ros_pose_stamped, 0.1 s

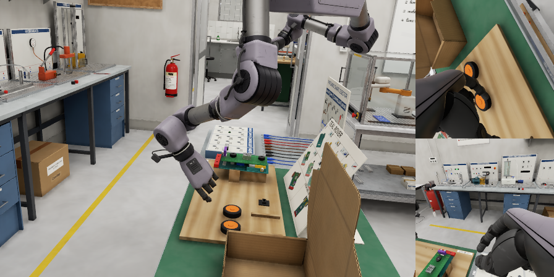R 400 -309 427, -40 47 -79, 76 65 0, 0, tips 15 37 124, 21 56 125, 5 43 74, -11 40 66, -27 38 59. L 128 249 92, 21 -70 -68, 89 -15 43, 42, tips 15 -7 125, 24 -86 125, 5 -43 74, -11 -40 66, -27 -38 59. Base. Camera -646 940 597, 71 -63 -31, -65 -76 6
right_pose: {position: {x: 0.3997, y: -0.3092, z: 0.4274}, orientation: {x: -0.394, y: -0.859, z: -0.135, w: 0.296}}
right_gripper: {position: 0.0000}
right_thumb: {thumb_x: 0.0148, thumb_y: 0.0370, thumb_z: 0.1244}
right_index: {index_x: 0.0212, index_y: 0.0560, index_z: 0.1253}
right_middle: {middle_x: 0.0050, middle_y: 0.0433, middle_z: 0.0740}
right_ring: {ring_x: -0.0113, ring_y: 0.0399, ring_z: 0.0659}
right_little: {little_x: -0.0270, little_y: 0.0376, little_z: 0.0593}
left_pose: {position: {x: 0.1280, y: 0.2486, z: 0.0915}, orientation: {x: 0.747, y: 0.531, z: -0.130, w: 0.378}}
left_gripper: {position: 0.0420}
left_thumb: {thumb_x: 0.0151, thumb_y: -0.0074, thumb_z: 0.1246}
left_index: {index_x: 0.0240, index_y: -0.0855, index_z: 0.1255}
left_middle: {middle_x: 0.0050, middle_y: -0.0433, middle_z: 0.0738}
left_ring: {ring_x: -0.0113, ring_y: -0.0403, ring_z: 0.0658}
left_little: {little_x: -0.0271, little_y: -0.0377, little_z: 0.0594}
base: {forward: 0.0000, left: 0.0000, turn_left: 0.000}

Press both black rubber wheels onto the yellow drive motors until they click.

right_pose: {position: {x: 0.3997, y: -0.3093, z: 0.4274}, orientation: {x: -0.394, y: -0.859, z: -0.135, w: 0.296}}
right_thumb: {thumb_x: 0.0144, thumb_y: 0.0373, thumb_z: 0.1243}
right_index: {index_x: 0.0210, index_y: 0.0561, index_z: 0.1253}
right_middle: {middle_x: 0.0050, middle_y: 0.0432, middle_z: 0.0739}
right_ring: {ring_x: -0.0115, ring_y: 0.0405, ring_z: 0.0651}
right_little: {little_x: -0.0274, little_y: 0.0377, little_z: 0.0587}
left_pose: {position: {x: 0.1069, y: 0.2390, z: 0.0903}, orientation: {x: 0.707, y: 0.588, z: -0.174, w: 0.352}}
left_thumb: {thumb_x: 0.0144, thumb_y: -0.0075, thumb_z: 0.1245}
left_index: {index_x: 0.0237, index_y: -0.0857, index_z: 0.1255}
left_middle: {middle_x: 0.0050, middle_y: -0.0434, middle_z: 0.0736}
left_ring: {ring_x: -0.0115, ring_y: -0.0405, ring_z: 0.0656}
base: {forward: 0.0001, left: -0.0001, turn_left: 0.000}
